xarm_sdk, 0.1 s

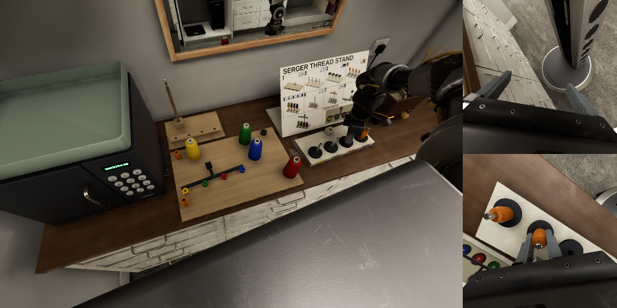R 400 -688 958, -13 -12 -98, -69 72 0, 24. L 123 201 909, -9 -66 -75, -57 65 -51, 110. Base. Head -22 57. Camera 116 -27 1620, 50 -20 -84, -37 -93 0
right.set_servo_cartesian([399.8, -687.6, 957.6, -180.0, -10.0, -136.3])
right.set_gripper_position(186)
left.set_servo_cartesian([123.4, 201.3, 909.5, -145.8, -25.7, -154.9])
left.set_gripper_position(850)
base.move(0.0, 0.0, 0.0)
head.move(-22.0, 57.1)

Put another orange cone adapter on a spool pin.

right.set_servo_cartesian([399.8, -687.7, 950.4, -179.9, -10.1, -136.5])
right.set_gripper_position(3)
left.set_servo_cartesian([122.8, 201.6, 909.6, -145.8, -25.7, -155.0])
head.move(-21.8, 57.1)
